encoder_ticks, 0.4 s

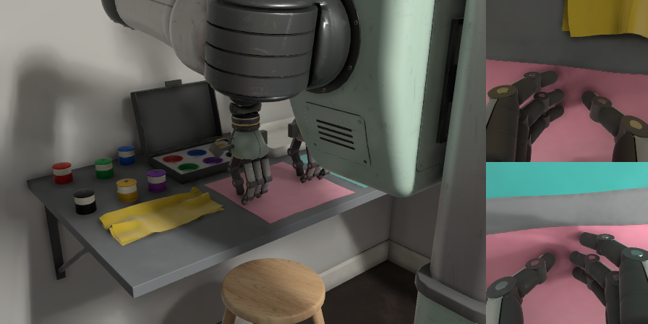R joints 105 43 -126 114 -62 1 -21, 462 -235 19, -1 0 -100, -100 2 1, 15, tips 0 -23 145, 23 23 146, 0 10 147, -23 13 146. L joints 98 0 -114 92 -65 8 1, 463 -53 19, -2 0 -100, 100 -1 -2, 20, tips 0 27 145, 23 -19 148, 0 -11 147, -23 -10 147. Torso joints 688. Base. Camera -349 582 479, 74 -57 -35, -61 -79 -1
3248,2533,613,3347,1339,2054,1809,15,0,-23,145,23,23,146,0,10,147,-23,13,146,3161,2046,750,3090,1303,2140,2059,20,0,27,145,23,-19,148,0,-11,147,-23,-10,147,688,0,0,2048

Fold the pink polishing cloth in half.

3245,2531,612,3343,1340,2059,1805,6,0,-22,145,23,23,146,0,2,147,-23,6,146,3158,2046,748,3088,1306,2139,2056,1,0,25,145,23,-18,147,0,-3,147,-23,0,147,688,0,0,2048
